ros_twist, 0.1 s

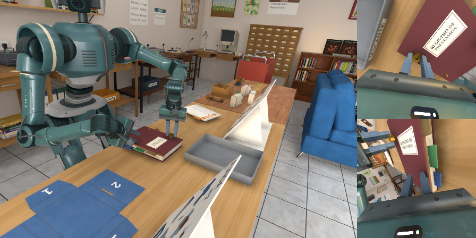R 372 -63 58, 0 83 -56, -1 -56 -83, 20. L 472 61 57, 0 0 -100, -93 -37 0, 23. Base. Camera 893 -672 493, -43 81 -40, 86 50 8

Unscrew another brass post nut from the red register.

right_twist: {linear: {x: 0.000, y: 0.000, z: 0.000}, angular: {x: 0.00, y: 0.00, z: 0.00}}
right_gripper: {position: 0.020}
left_twist: {linear: {x: -0.001, y: -0.003, z: 0.010}, angular: {x: -0.05, y: -0.02, z: 2.24}}
left_gripper: {position: 0.017}
cmd_vel: {linear: {x: 0.000, y: 0.000}, angular: {z: 0.00}}
